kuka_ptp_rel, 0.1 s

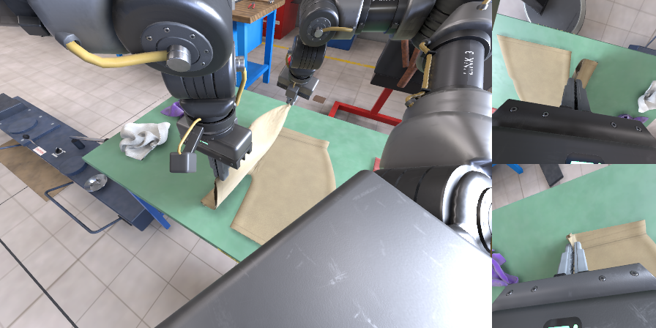R joints 128 62 -126 114 -81 -10 22, 502 -508 955, 32 -27 -91, -88 -45 -17, 4. L joints 126 -18 -87 99 -75 32 -33, 318 -127 1035, 0 0 -100, 91 42 0, 2. Torso joints 650. Base. Head -35 52. Camera 112 -43 1339, 51 -35 -79, -57 -82 0

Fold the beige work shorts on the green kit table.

R: PTP_REL {A1 0.24, A2 0.04, A3 0.01, A4 0.53, A5 -0.32, A6 -0.19, A7 0.42}
R: GRIP(0.9)
L: PTP_REL {A1 -0.35, A2 -0.05, A3 0.70, A4 0.02, A5 -0.78, A6 -0.19, A7 0.04}
L: GRIP(0.7)
SET_torso({t1 -0.9})
